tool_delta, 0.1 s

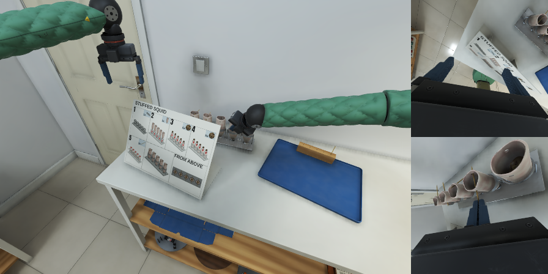R 131 513 693, -29 73 62, 78 56 -29, 1. L -298 262 655, 0 100 0, 100 0 0, 110. Base. Camera 636, 0 63 77, 100 0 0

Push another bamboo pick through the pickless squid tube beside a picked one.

R507500504500500500499 L500500500500500500500 B500500500
